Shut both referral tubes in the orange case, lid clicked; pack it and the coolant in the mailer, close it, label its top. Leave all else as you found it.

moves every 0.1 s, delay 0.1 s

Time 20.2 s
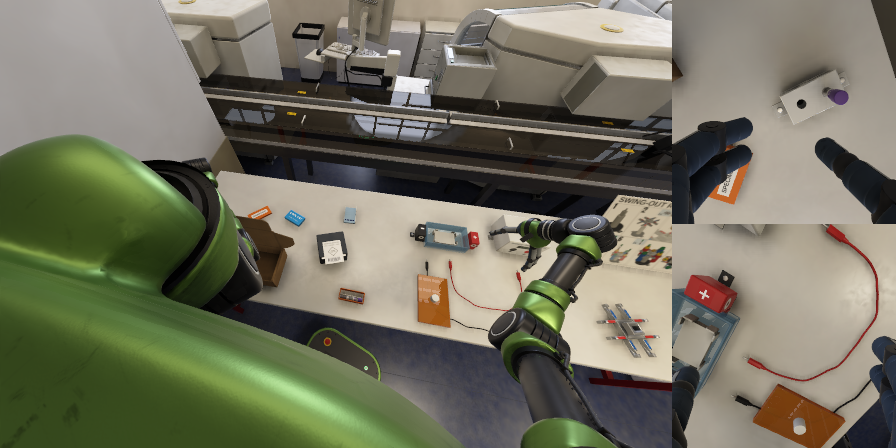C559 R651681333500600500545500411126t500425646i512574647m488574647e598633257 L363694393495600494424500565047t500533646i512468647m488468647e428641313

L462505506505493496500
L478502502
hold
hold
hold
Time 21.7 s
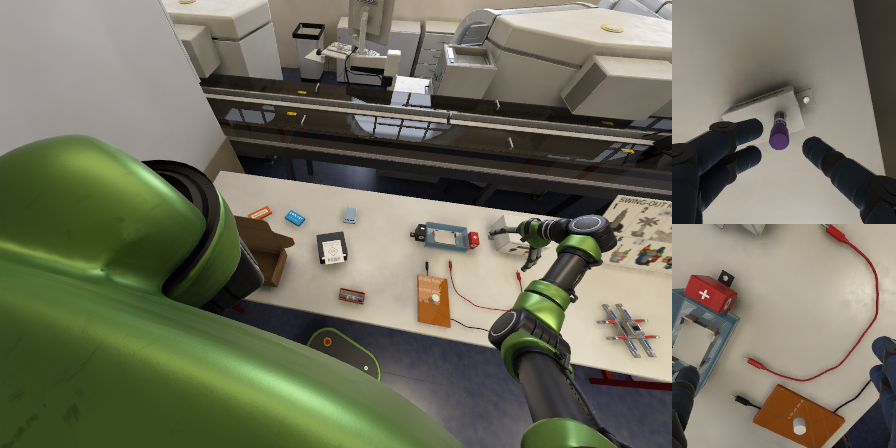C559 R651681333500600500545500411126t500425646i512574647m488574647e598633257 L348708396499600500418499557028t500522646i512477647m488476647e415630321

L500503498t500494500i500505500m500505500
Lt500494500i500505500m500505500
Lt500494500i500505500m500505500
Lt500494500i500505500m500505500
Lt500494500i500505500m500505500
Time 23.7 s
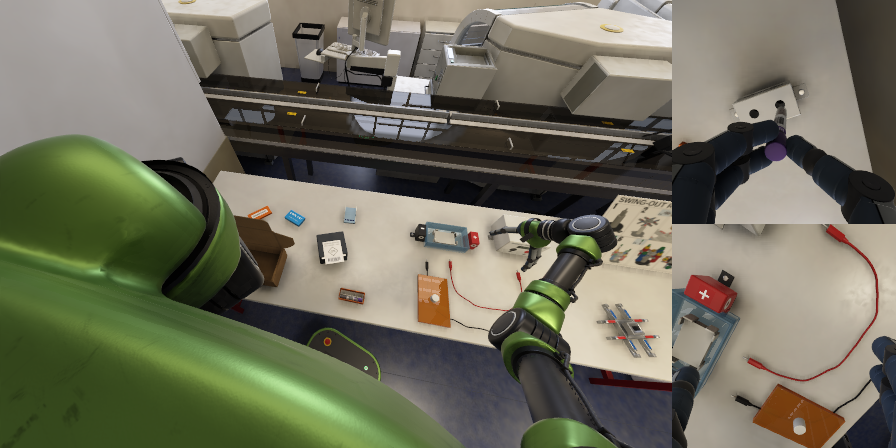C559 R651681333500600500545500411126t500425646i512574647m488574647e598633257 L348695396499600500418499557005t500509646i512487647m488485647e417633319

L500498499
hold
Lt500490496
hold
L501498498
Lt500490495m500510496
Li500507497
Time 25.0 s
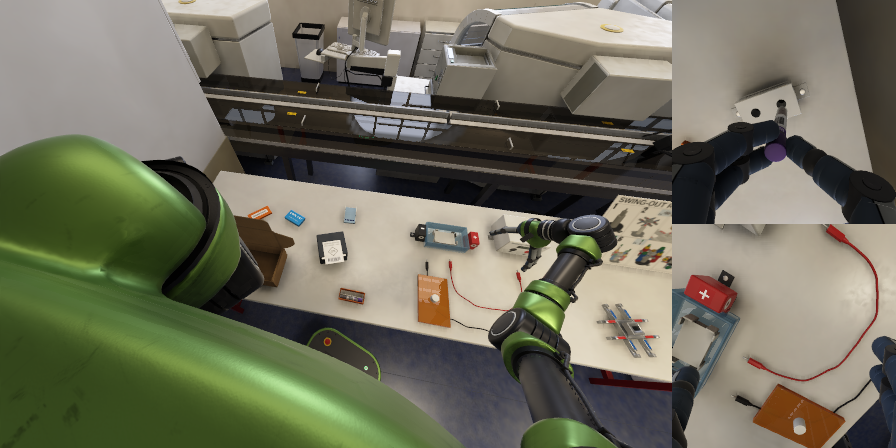C559 R652681333500600500545500411126t500425646i512574647m488574647e598633257 L348694396499600500418499557005t500509645i512488646m488485647e417633319

L547493489495508505500
L557491487494509507500
L565490484494510508500
L568490484494511508500
L569491483493511508500
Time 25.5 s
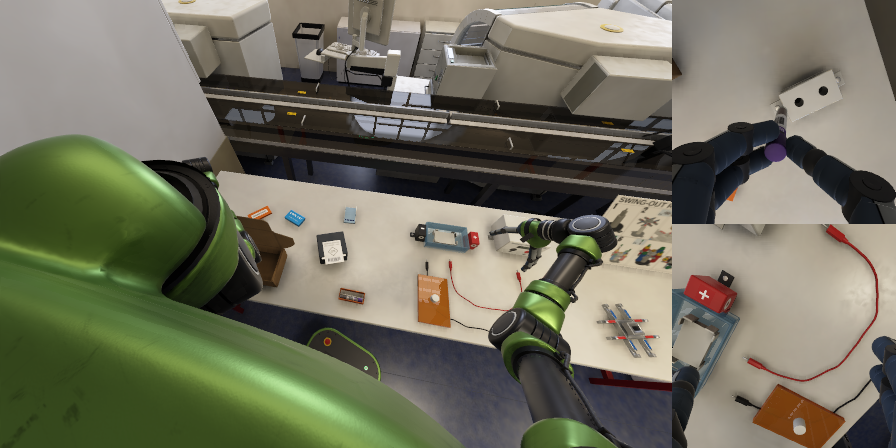C559 R652681333500600500545500411126t500425646i512574647m488574647e598633257 L369691392490599494426497567005t500509645i512488646m488485647e431644311

L569492484493511508500
L568493483493512508500
L568493483493512508500
L569494483493512509500
L569495483494511509500
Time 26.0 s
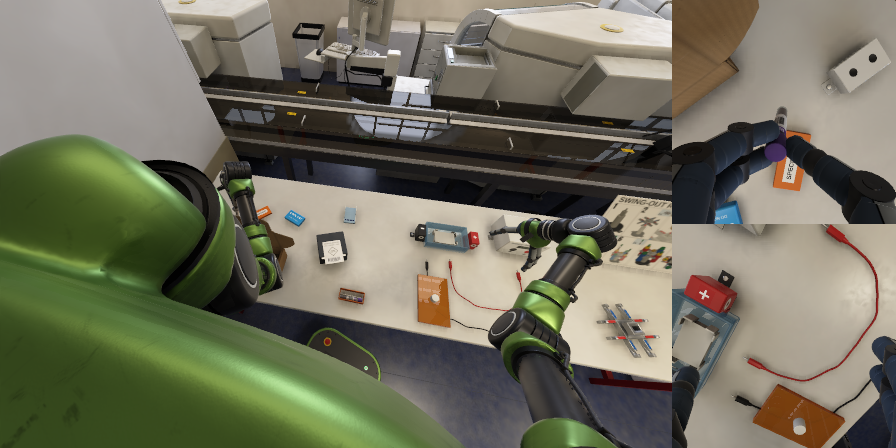C559 R651681333500600500545500411126t500425646i512574647m488574647e597634257 L397688385476596487439495579005t500509645i512488646m488485647e447653299

L569496482494512509500
L568496481494512508500
L567497480493512509500
L567498479493512509500m500511496
L567499479493512509500
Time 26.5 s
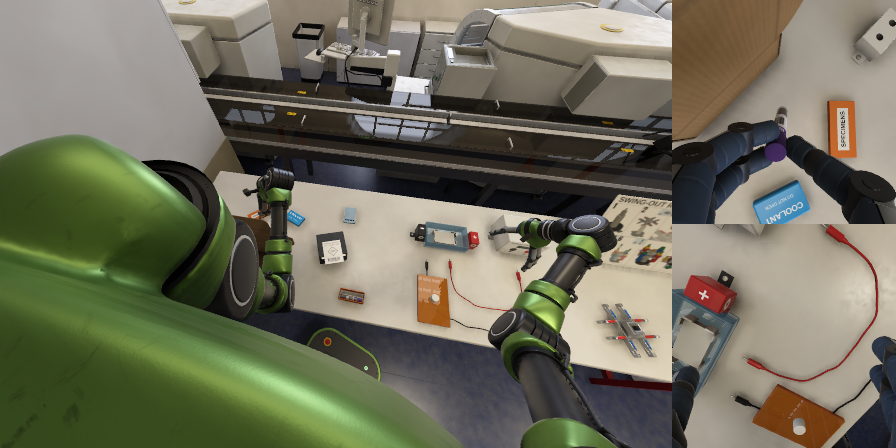C559 R651681333500600500545500411126t500425646i512574647m488574647e597634257 L423686379462591485453495588005t500509645i512488646m488485647e456656287

L567500478494513509500
L567500477494513509500
L566502475494513510500
L565502473494513510500
L564504471493513510500
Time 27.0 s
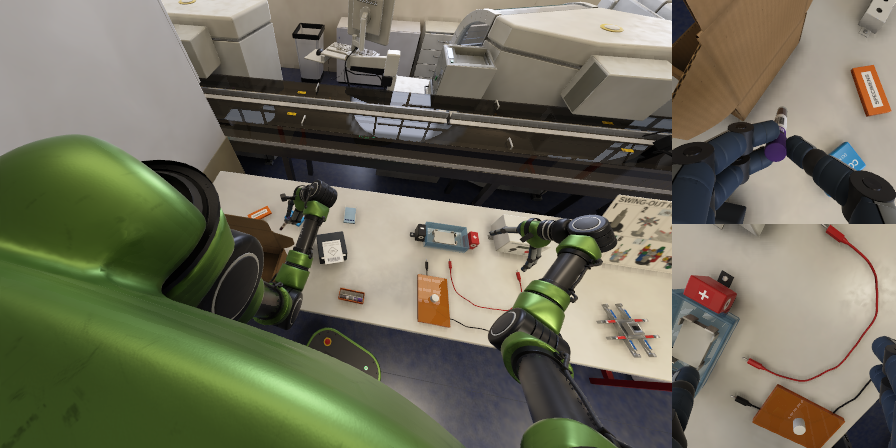C559 R651682333500600500545500411126t500425646i512574647m488574647e597634257 L455686369444582486473498596005t500509645i512488646m488485647e460657280

L563504468493513510500
L561505465493512511500
L558505461492512512500
L556506457492512512500
L553508454491512512500
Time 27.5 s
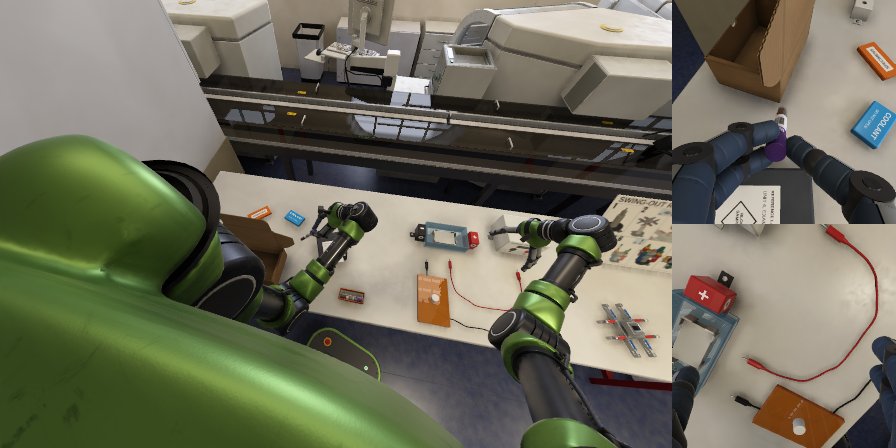C559 R651682333500600500545500411126t500425646i512574647m488574647e597634257 L481688354429570491492505600005t500509645i512488646m488485647e464657278

L551510452491512512500
L549513451491512512500
L547516450491512512500
L544521449491512511500
L542525449491512511500
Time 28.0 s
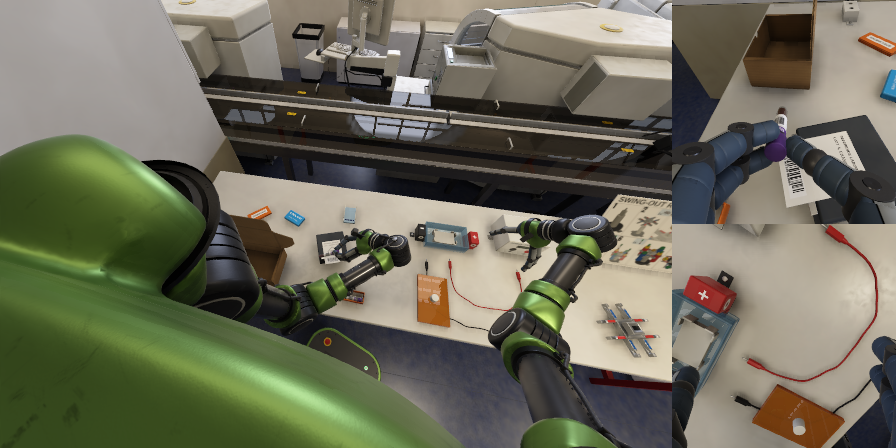C559 R651682333500600500545500411126t500425646i512574647m488574647e597634257 L502692334416554498509517598005t500509645i512488646m488485647e470657277

L540529450491512511500t500491496m500512495
L539532451492512510500
L537533454492512509500
L533532457493511508500
L526527465494508506500
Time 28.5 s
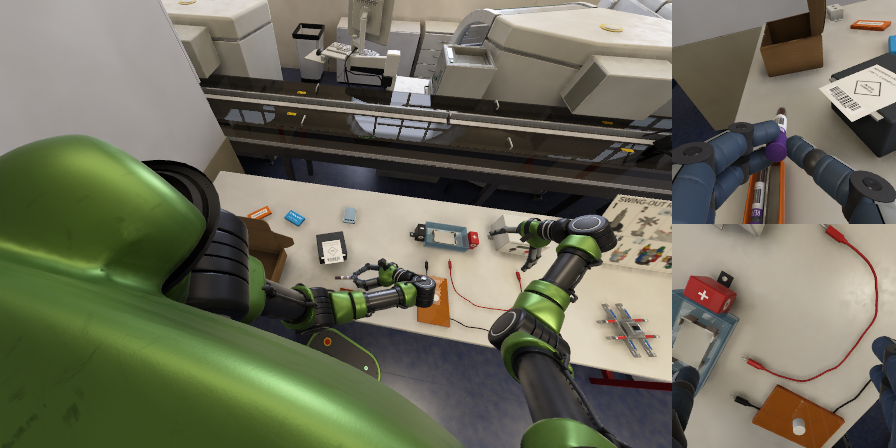C559 R651682333500600500545500411126t500425646i512574647m488574647e597634257 L519705314409540509523530593005t500509645i512488646m488486646e482654276

L519521473495506504500
L510512484
L504505493
L499501498499500500500
L499500500
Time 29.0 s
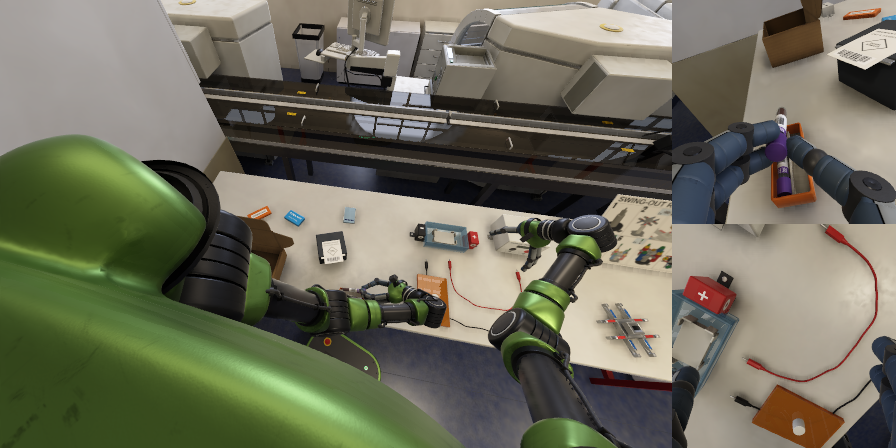C559 R651682333500600500545500411126t500425646i512574647m488574647e596634257 L525712306408536514527536589005t500509645i512488646m488486646e493650274

hold
hold
hold
hold
hold
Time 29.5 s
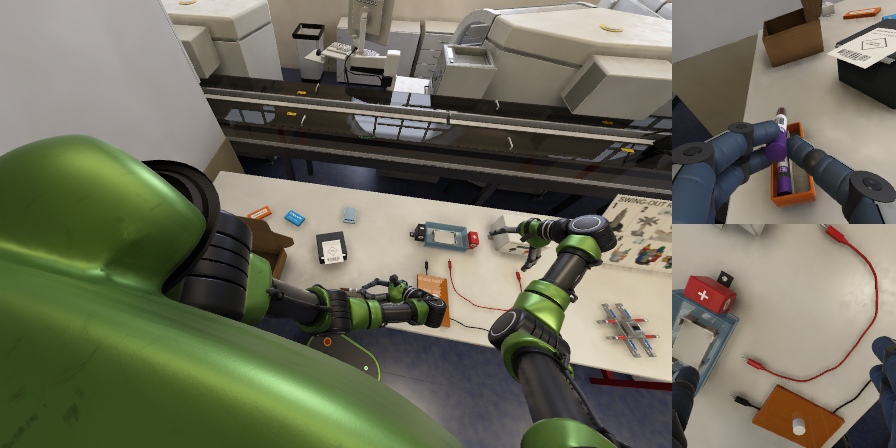C559 R651682333500600500545500411126t500425646i512574647m488574647e597634257 L526712306408536514527537589005t500509645i512488646m488486646e493650274

L497500501
hold
hold
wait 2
L498509500
L497518500
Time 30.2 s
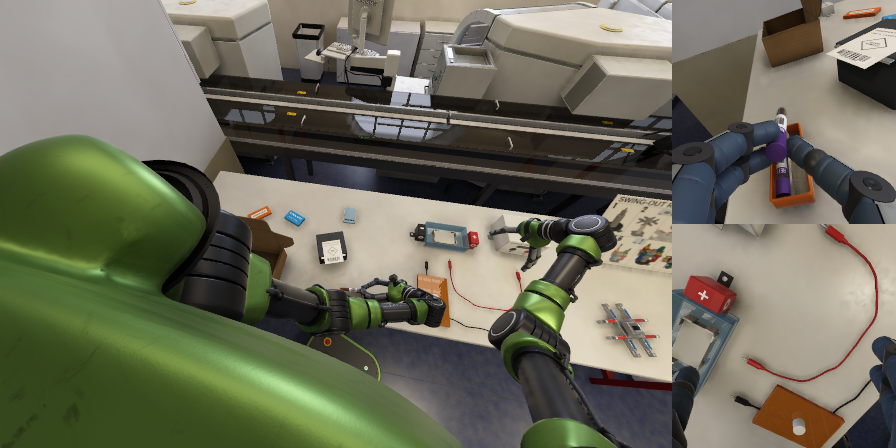C559 R651682333500600500545500411126t500425646i512574647m488574647e597634257 L525712306408536514527537589005t500509645i512488646m488486646e493650274

L496523500
L496522500
L497519500500501499500
L498516500
L496511500
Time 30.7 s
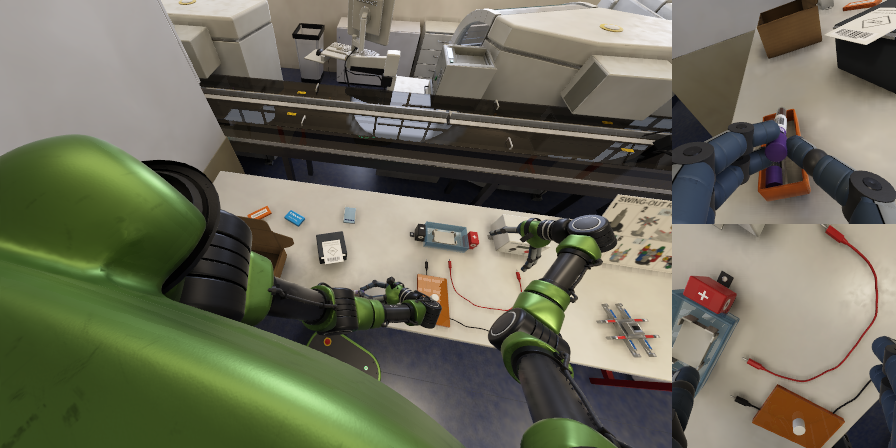C559 R651682333500600500545500411126t500425646i512574647m488574647e597634257 L524720306408536514527537589005t500509645i512488646m488486646e498648275

L495506500
L494502500
hold
hold
L499500500
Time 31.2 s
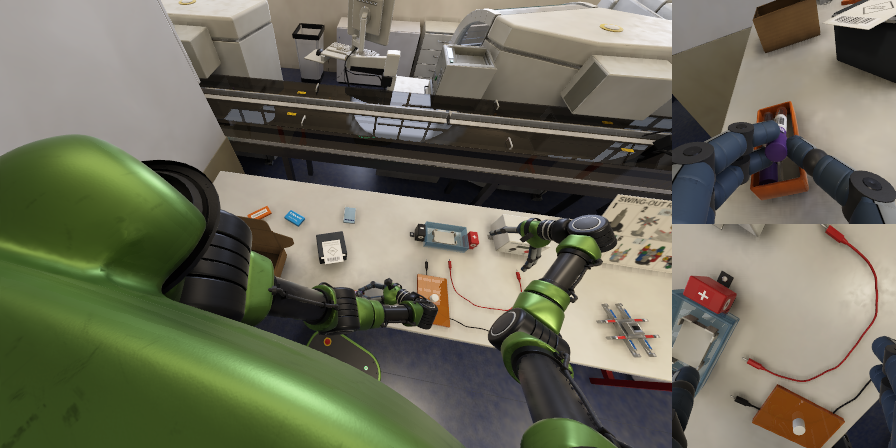C559 R651682333500600500545500411126t500425646i512574647m488574647e597634257 L523723306408536515528537589005t500509645i512488646m488486646e498648275

hold
hold
hold
L497499500t500495499i500503499m500506498
Lt500501500i500501500m500501500
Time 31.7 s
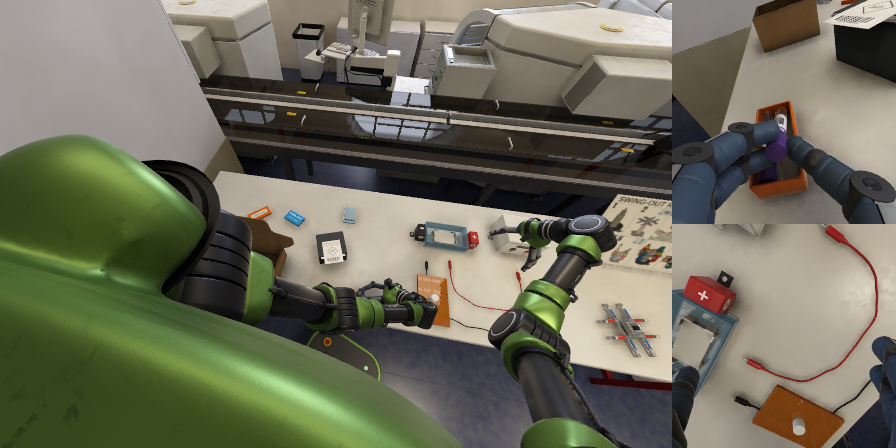C559 R651682333500600500545500411126t500425646i512574647m488574647e597634257 L523723306408536515528536589005t500509645i512488646m488486646e498648275

L496499500t500501500i500498500m500498500
Lt500502499i500497500m500497500
Lt500503500i500496500m500496500
Lt500511500i500491500m500492500
Lt500519500i500483500m500484500
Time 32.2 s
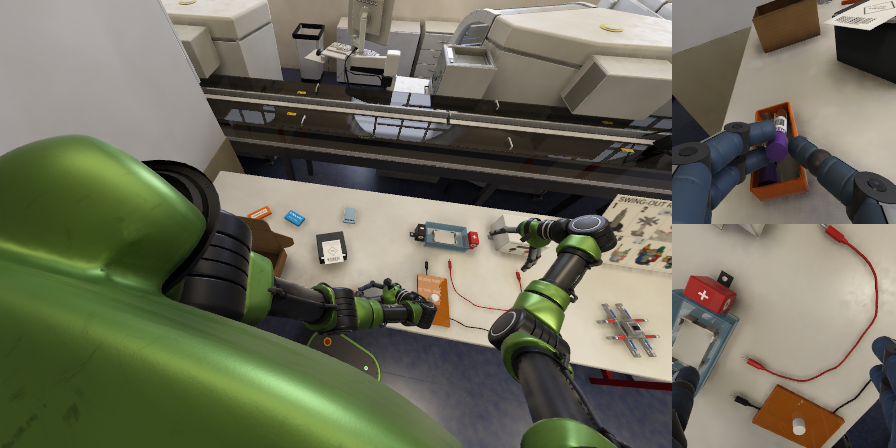C559 R651682333500600500545500411126t500425646i512574647m488574647e597634257 L523723307408536515528536589012t500513645i512485646m488482647e498648275

L500498500t500524500i500477501m500478500
L505489499t500527500i500473501m500474500
L512477498500499500500t500526500i500474500m500475500
L514463501501497498500i500484499m500484499
L512454508503493495500m500493499
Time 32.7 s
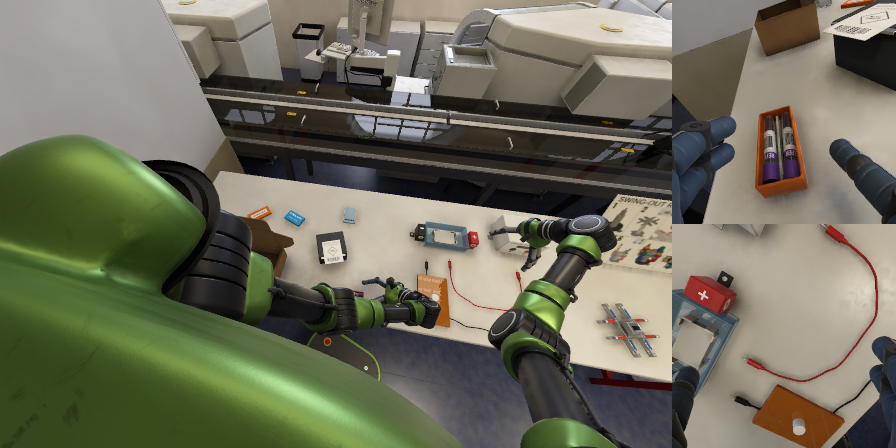C559 R651682333500600500545500411126t500425646i512574647m488574647e597634257 L525720306408536514528536589072t500544646i512456647m488454647e497648274

L505459525507483488500
L499470542511472481500i500499500
L495486555514463477500
L495497559515460476500
L497505559516459477500
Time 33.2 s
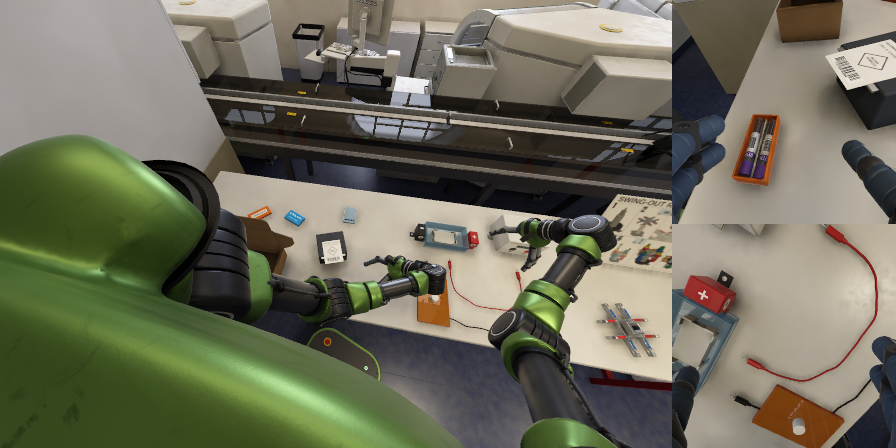C559 R651682333500600500545500411126t500425646i512574647m488574647e597634258 L528706318415553494508523597089t500554646i512448646m488448647e493650281

L499507558517459478500
L501507557517458479500
L503505556517458480500
L506502555516457480500
L508499555516457481500
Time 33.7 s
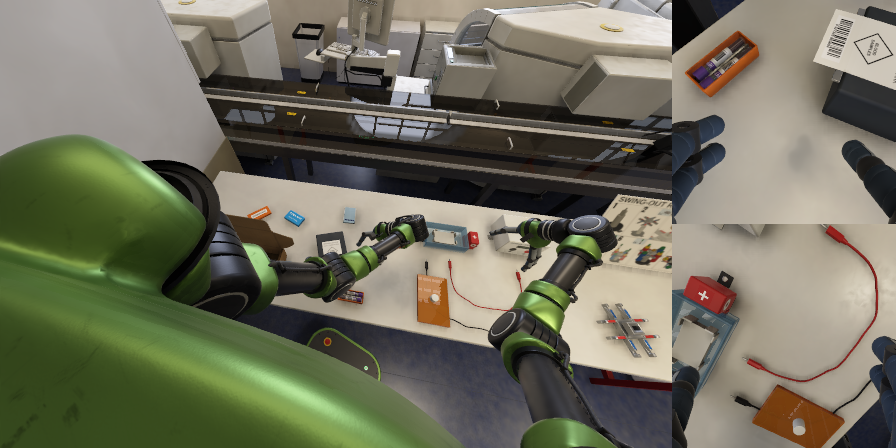C559 R651682333500600500545500411126t500425646i512574647m488574647e597634257 L529710344455583466447506585089t500554646i512447646m488448647e494646296

L509497555516456482500
L509495554516456483500
L508493552515455483500
L508491551515455484500
L506491548514454485500
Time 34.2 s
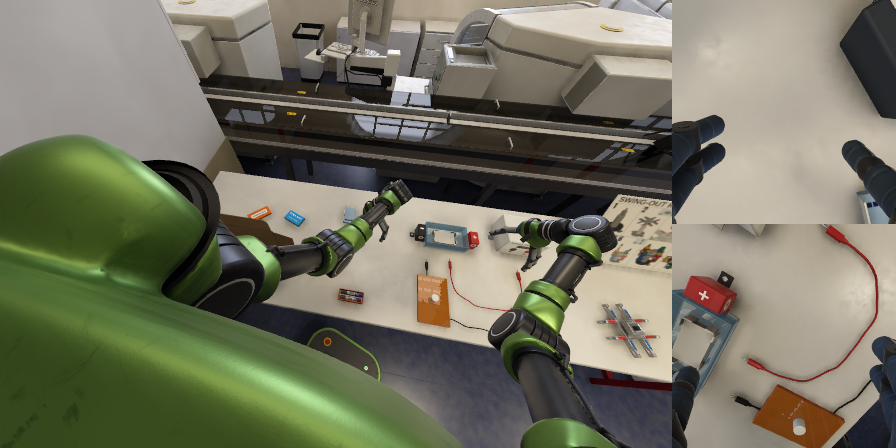C559 R651682333500600500545500411126t500425646i512574647m488574647e597634257 L534709367500596472408511537089t500554646i512447647m488448646e494640310

L506491546513454486500
L504492542511453488500
L503492538509452489500
L501494533506451491500
L500496528504450493500
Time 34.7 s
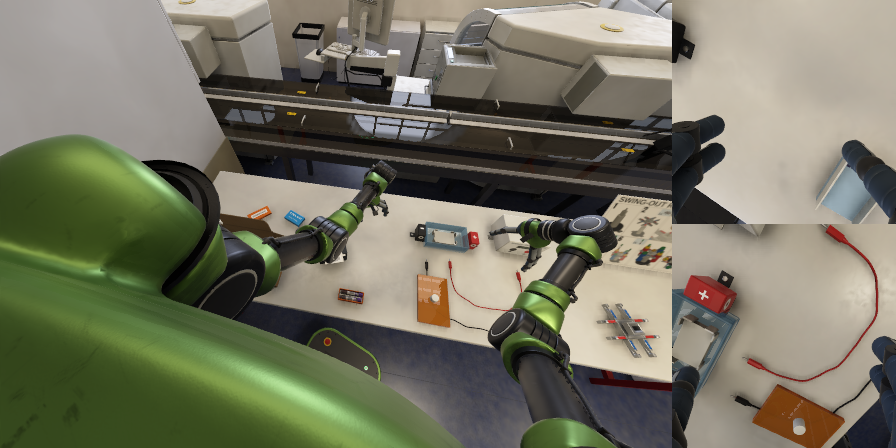C559 R651682333500600500545500411126t500425646i512574647m488574647e597634257 L538706385527596497405526480089t500554646i512447647m488448646e490637318

L498498523501450496500
L495500518498450498500
L493501512495450500500
L491501508493451501500
L489500504490451502500
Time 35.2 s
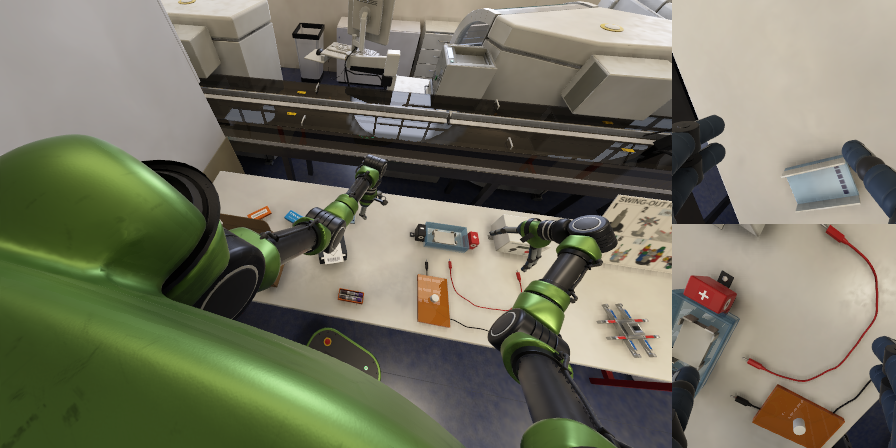C559 R651682333500600500545500411126t500425646i512574647m488574647e597634257 L537706396524595520450530418089t500554646i512447647m488448646e489634324

L487499501488451503500
L485497500487452504500
L484496497486453504500
L483495497486455504500
L484494495486458503500
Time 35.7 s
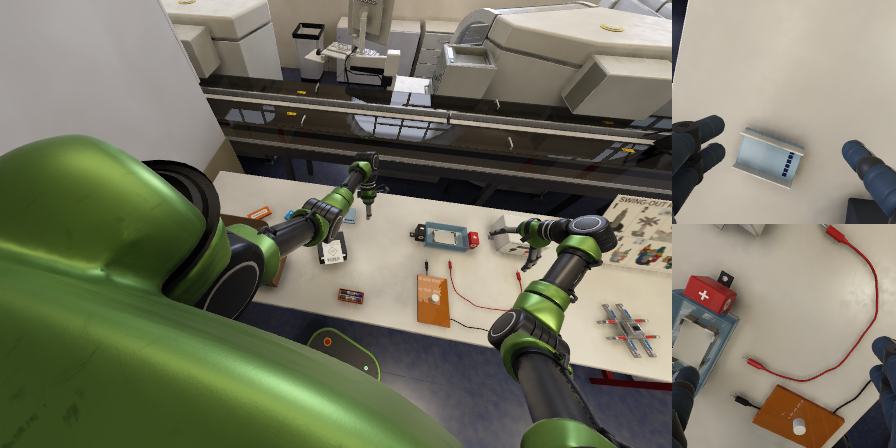C559 R651682333500600500545500411126t500425646i512574647m488574647e597634257 L531706396506599514516513402089t500554646i512447647m488448646e487630329

L486495495488465502500
L489496496491473502500
L493497497494484501500
hold
hold
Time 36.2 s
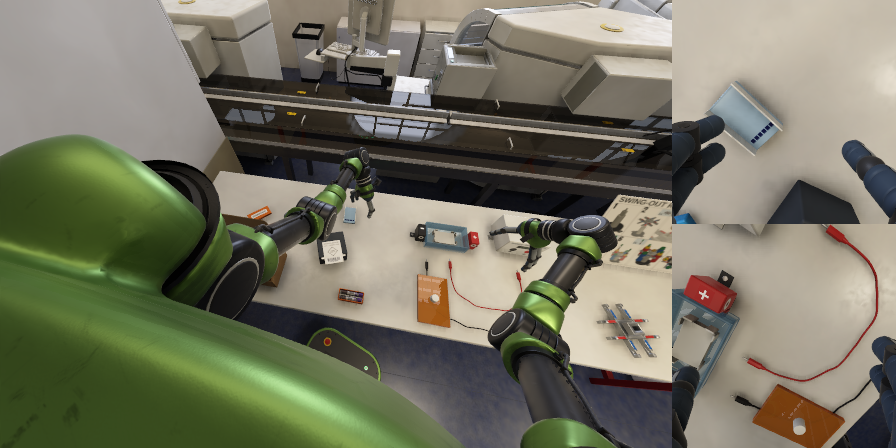C559 R651681333500600500545500411126t500425646i512574647m488574647e597634257 L527704395500600500555500417089t500554646i512447647m488448646e483630331

L499499498
hold
hold
B499502500
B497507500
B495516499
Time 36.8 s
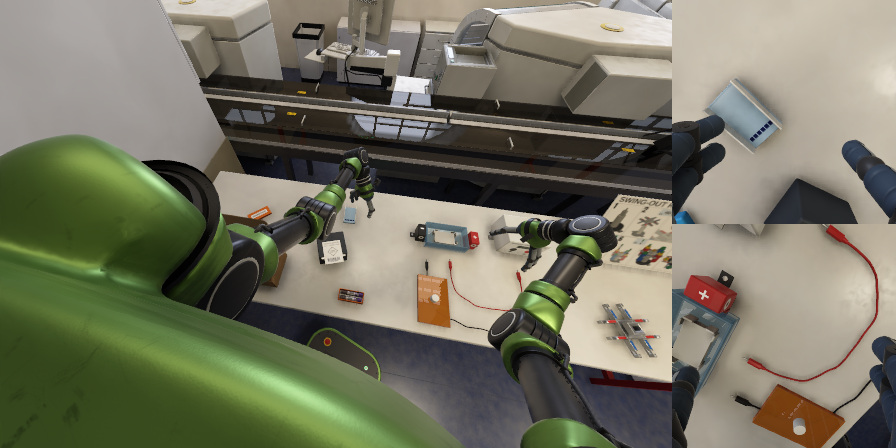C559 R651682333500600500545500411126t500425646i512574647m488574647e596634257 L526704395500600500556500417089t500554646i512447647m488448646e483630331

B492525499
B488533499
B485541500
B483548499
B481554499
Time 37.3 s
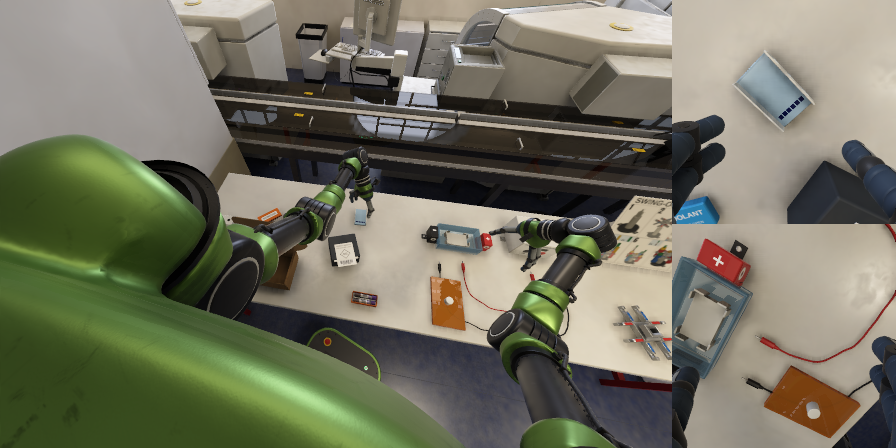C559 R650682333500600500545500411126t500425646i512574647m488574647e598634256 L525704395500600500556500417089t500554646i512447647m488448646e484630330

B479558498
B477562498
B476565498
B475568499
B475569499
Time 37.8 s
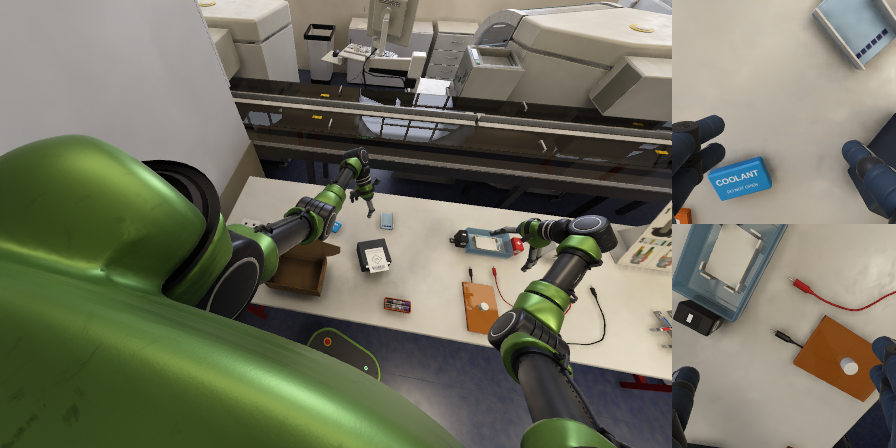C559 R651682333500600500545500411126t500425646i512574647m488574647e600634256 L526704395500600500556500417089t500554646i512447647m488448646e486630330

B476569498
B476568498
B477566499
B477562499
B479557499
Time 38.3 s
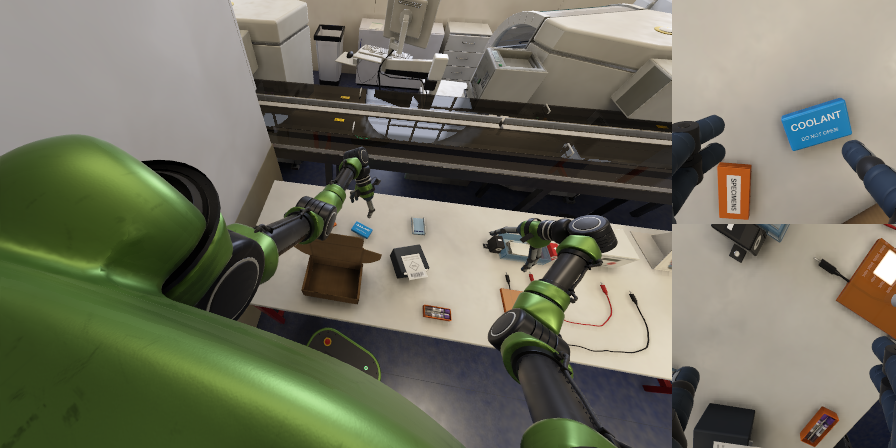C559 R651681333500600500545500411126t500425646i512574647m488574647e601634256 L527704395500600500556500417089t500554646i512447647m488448646e487630330

B481552498
B484546499
B486539499
B489531500
B492523499
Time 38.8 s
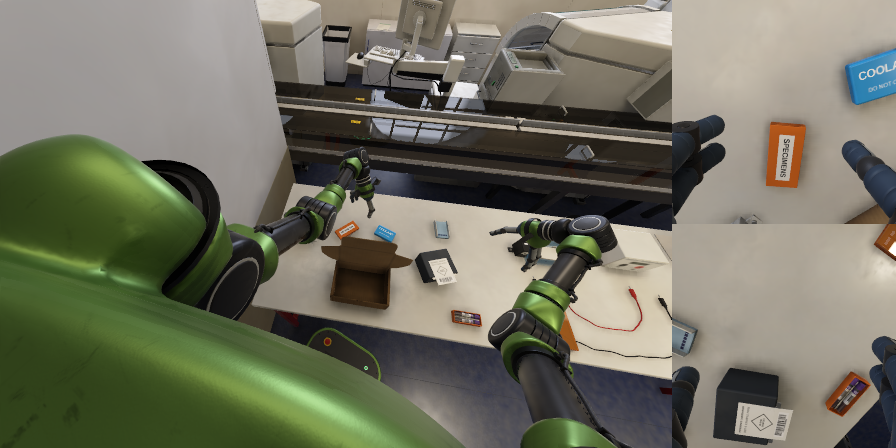C559 R652681333500600500545500411126t500425646i512574647m488574647e600634256 L527704395500600500556499417089t500554646i512447647m488448646e486630331

B495514499
B498506500
hold
hold
hold
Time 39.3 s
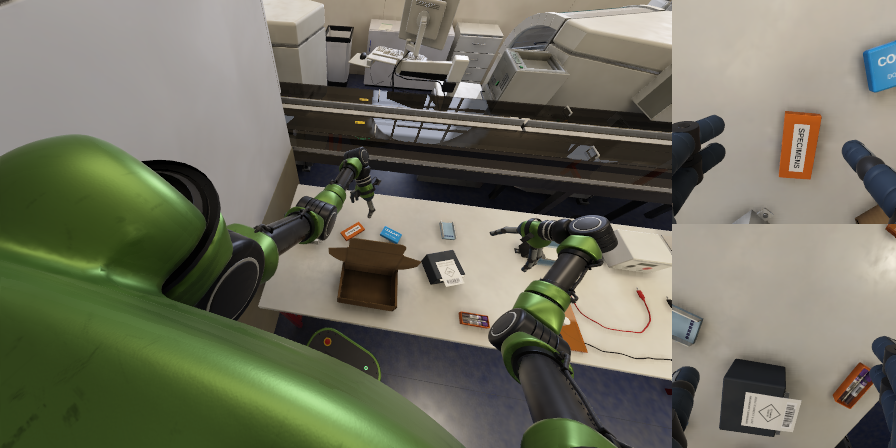C559 R652681333500600500545500411126t500425646i512574647m488574647e598634257 L527704395500600500556500417089t500554646i512447647m488448646e484630331

hold
hold
L490505489
L484512478501500499500
L478521467
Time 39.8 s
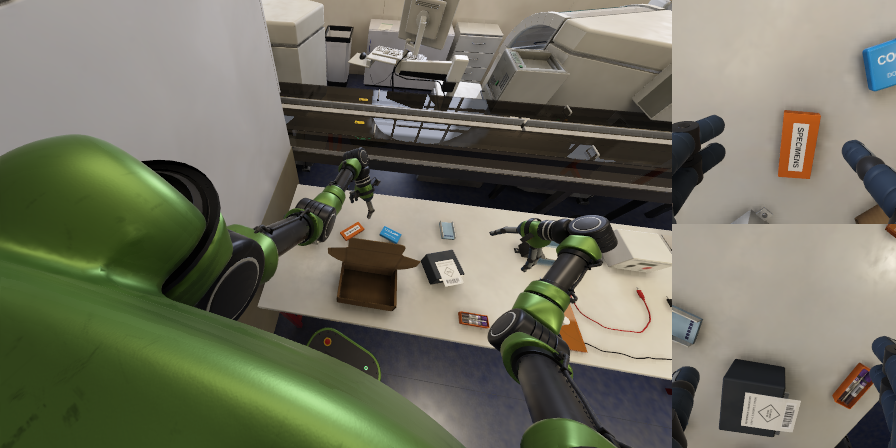C559 R651681333500600500545500411126t500425646i512574647m488574647e597634256 L526705393500600500556500417089t500554646i512447647m488448646e483631330

L476525463
L478526467
L483524476
L491516487
L496508494
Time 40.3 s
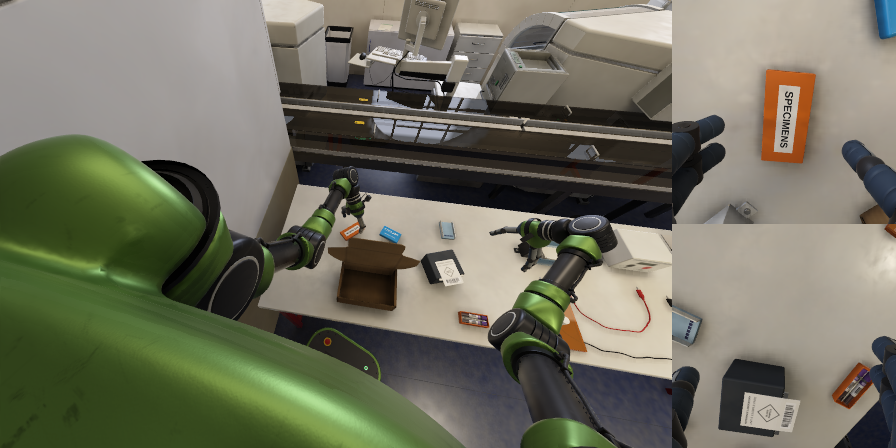C559 R651681333500600500545500411126t500425646i512574647m488574647e597634257 L517715381501600501556500417089t500554646i512447647m488448646e475644316

L499502498499500501500
L499500498
hold
hold
hold
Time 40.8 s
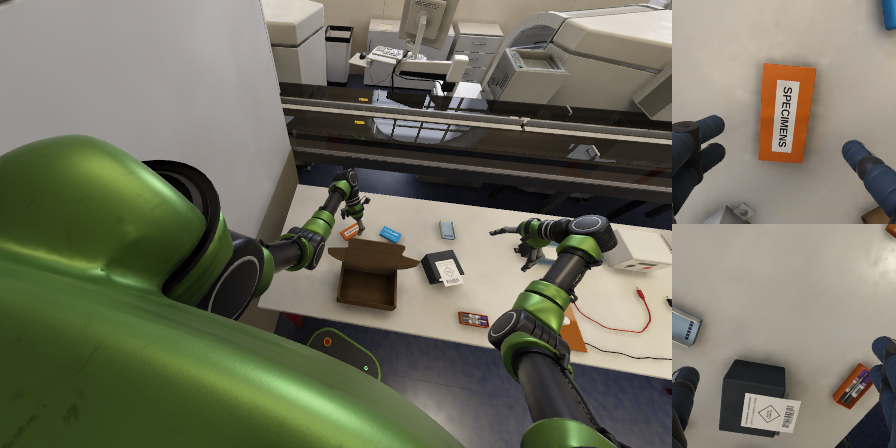C559 R651682333500600500545500411126t500425646i512574647m488574647e597634257 L516717380500600500556500417089t500554646i512447647m488448646e475644315

hold
L500499499
hold
hold
L500510499t500492500i500509500m500509500
L501521499t500489500i500512500m500512500
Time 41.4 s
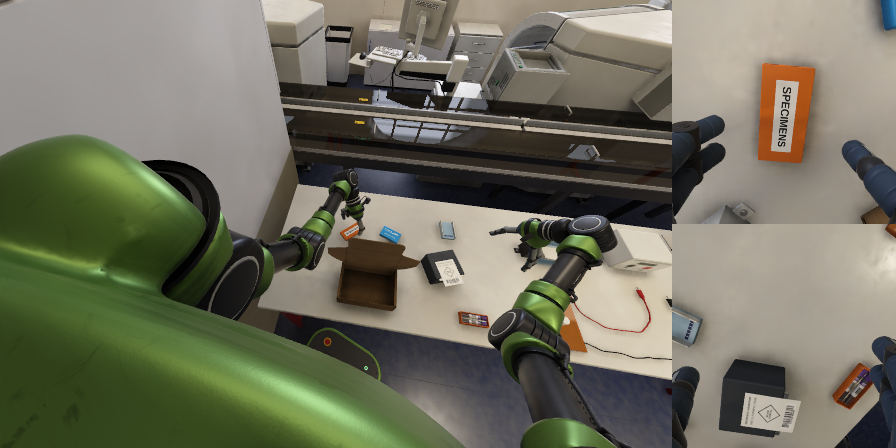C559 R651682333500600500545500411126t500425646i512574647m488574647e597634257 L517717380500600500556500417089t500554646i512448647m488448646e475644315

L501528499t500489500i500512500m500512500
L501527500t500489500i500512500m500512500
L500524499t500488500i500512500m500512500
L500521499t500488500i500512500m500512500
L499513499501500499500t500488500i500511500m500511500
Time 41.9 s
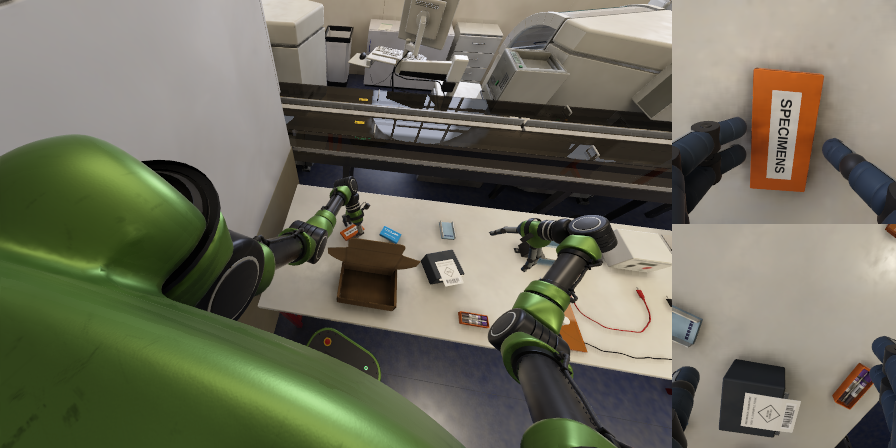C559 R651682333500600500545500411126t500425646i512574647m488574647e597634257 L517727380500600499556500417057t500538646i512464647m488464647e477641319

L499506499t500494498i500505499m500505499
Lt500494498i500504499m500504499
Lt500493498i500504499m500505499
Lt500492498i500505499
Lt500491498i500506499m500506499
hold
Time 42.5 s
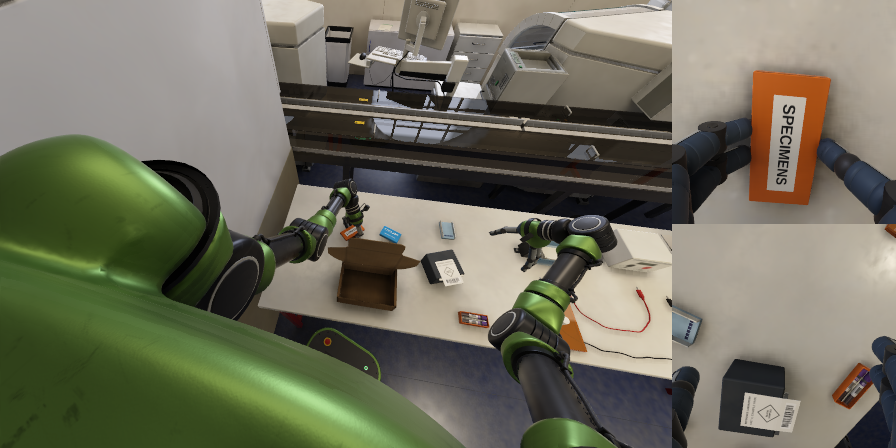C559 R651682333500600500545500411126t500425646i512574647m488574647e597634257 L518730380501600500556500417047t500533645i512469646m488469646e477640321

Lt500490498i500508499m500508499
hold
Lt500488498i500509499m500509499
hold
L499499498t500486497i500510498m500510498
L499490499
L499479498t500485497i500512498m500512498
L499469499t500484496i500512497m500513497
L499464498
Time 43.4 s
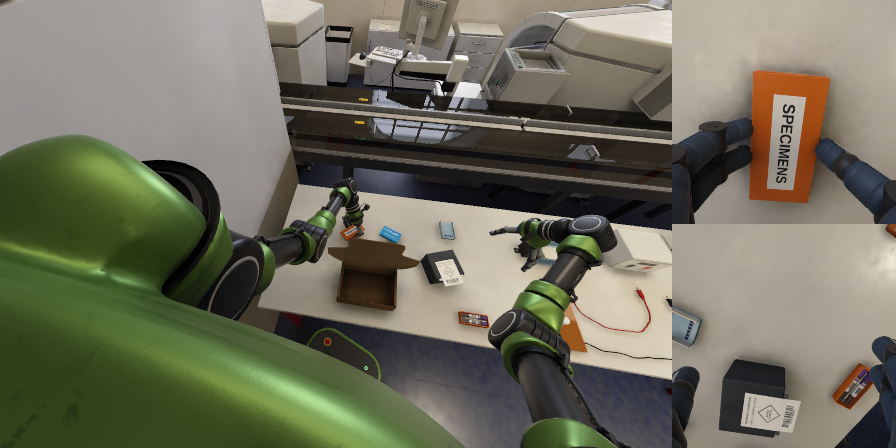C559 R651682333500600500545500411126t500425646i512574647m488574647e597634257 L517729380501600500556500417046t500532645i512469646m488469646e477642319

L499466499t500482495i500514497m500514497
L499471499t500488497i500512498m500511498
L499481499t500510505i500494503m500493503
hold
hold
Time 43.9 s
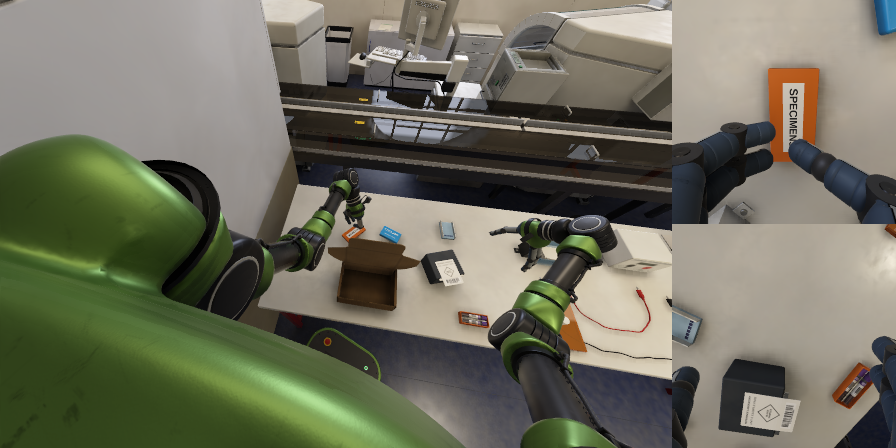C559 R651681333500600500545500411126t500425646i512574647m488574647e597634257 L517715380501600501556500417011t500513641i512485644m488485644e475644315

hold
L503495498500496500500t500502500
L506493497501492500500t500509500i500491500m500491500
L505501494500491500500t500517500i500483500m500483500
L502511493500493500500t500524500i500476500m500476500
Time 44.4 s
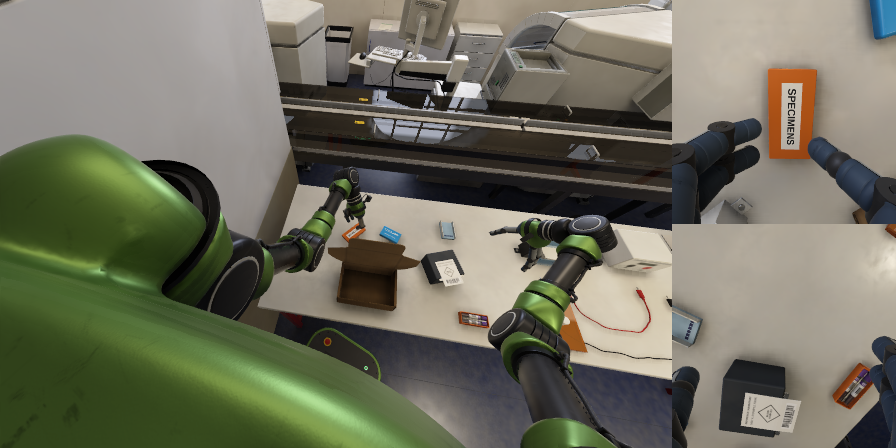C559 R651681333500600500545500411126t500425646i512574647m488574647e597634257 L518713380501600500558500418035t500527646i512475647m488474647e475645314

L499513494t500520500i500479500m500479500
L499508496t500513499
L499502498500500500500
hold
hold
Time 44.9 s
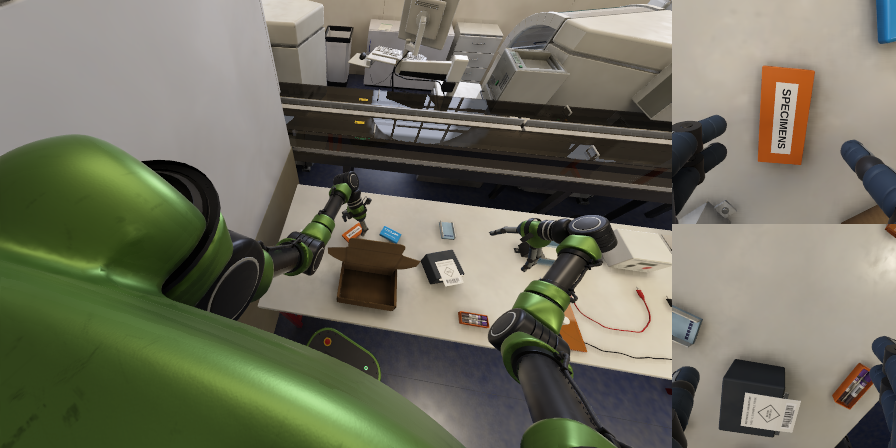C559 R651682333500600500545500411126t500425646i512574647m488574647e597634257 L519717378500600500564500423087t500553646i512449647m488449647e474646312

L499511499t500495500i500504500m500504500
L499521500t500487500i500511500m500511500
L499528499i500511500m500511500
L499527500t500488500i500511500m500512500
L500524500t500488500i500512500m500512500
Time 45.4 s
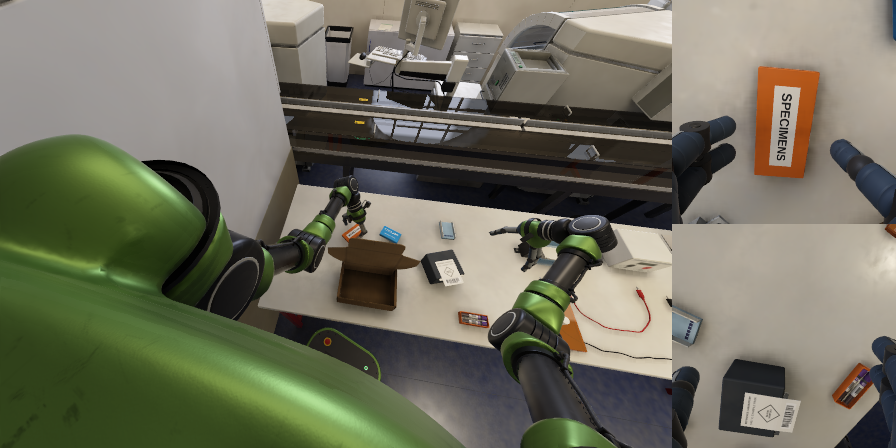C559 R651681333500600500545500411126t500425646i512574647m488574647e597634257 L519722378500600500564500423072t500544645i512456647m488455647e475645314

L499521499t500488500i500512500m500512500
L499513499t500488500i500512500m500512500
L499506499500500500500t500496499i500503499m500503499
Lt500488497i500509498m500509498
Lt500478493i500516496m500516496
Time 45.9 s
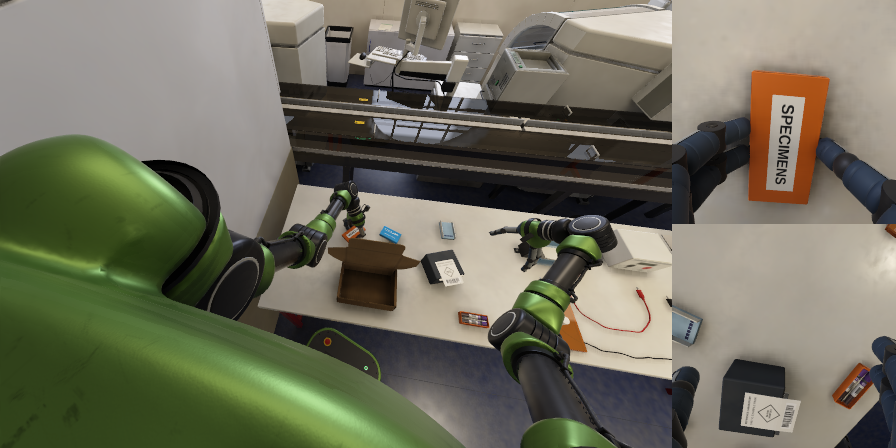C559 R651681333500600500545500411126t500425646i512574647m488574647e597634257 L519730378500600500563500423048t500533645i512467647m488468647e476643317

Lt500472490i500522494m500522494
hold
Lt500473491i500523494m500523494
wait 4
L499499498
L499490498
L499479498
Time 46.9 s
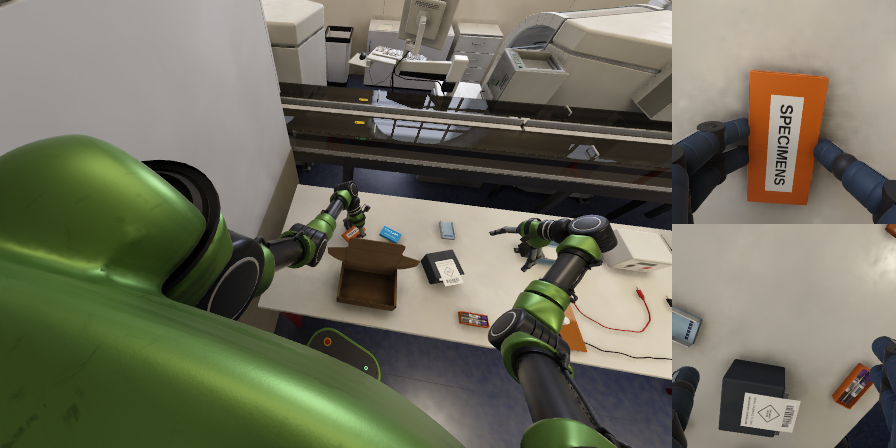C559 R651682333500600500545500411126t500425646i512574647m488574647e597634257 L519730378500600500564500423045t500530644i512468646m488468646e477643317

L499468499
L499464499
L499466499
L499471499
L499481499
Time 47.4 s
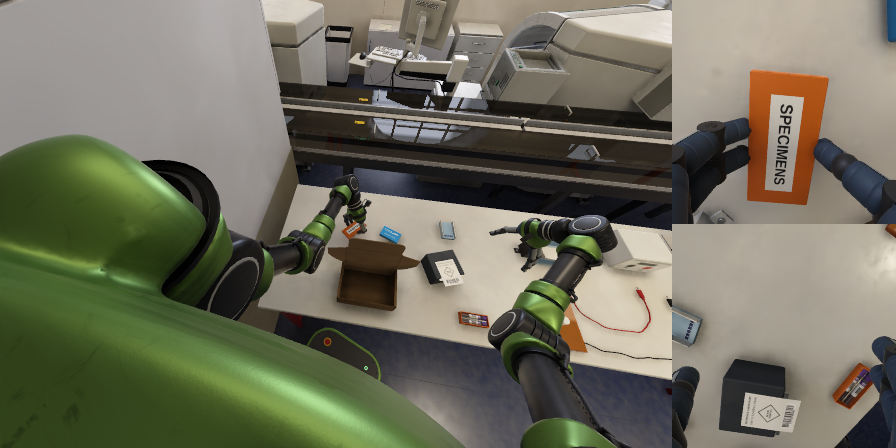C559 R651681333500600500545500411126t500425646i512574647m488574647e597634257 L519720378500600500564500423045t500530644i512468646m488468646e475645313

L499490499
hold
hold
hold
B500497503
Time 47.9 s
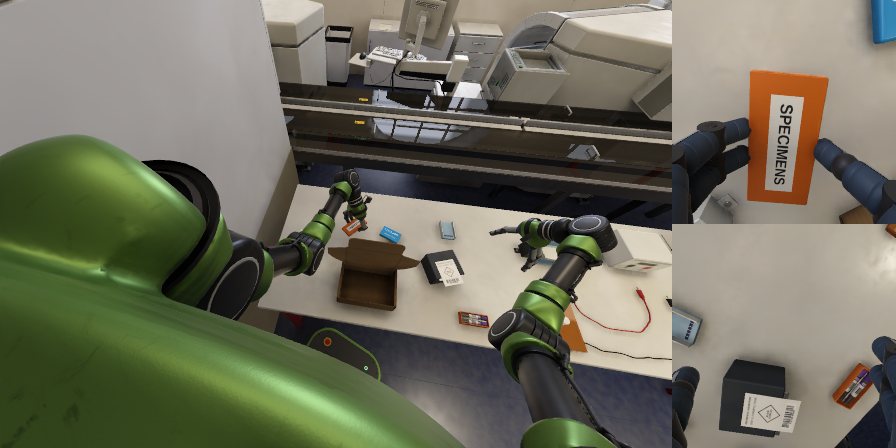C559 R651682333500600500545500411126t500425646i512574647m488574647e597634257 L519714378500600500564500423045t500530644i512468646m488468646e474646312

B501490513
B502479528
B503468543
B504458555
B506451565
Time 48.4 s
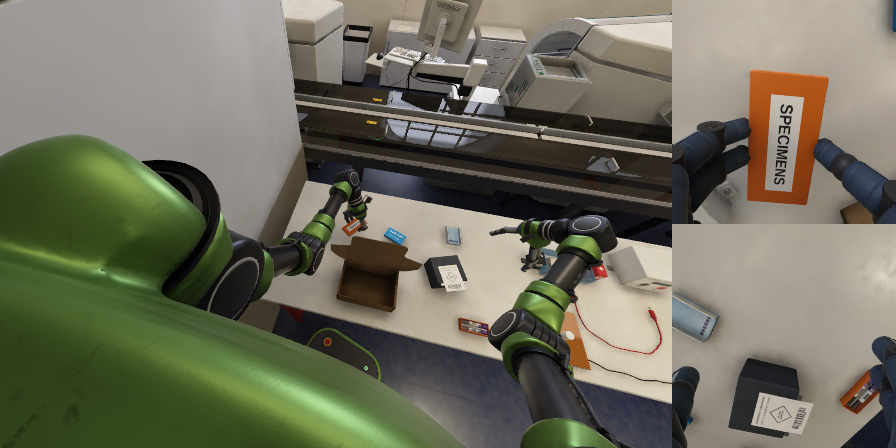C559 R652681332500600500545499411126t500425646i512574647m488574647e597634255 L520714378500600500564499423045t500530644i512468646m488468646e476646313

B507445572
B508443576
B508442577
B507445575
B506449569
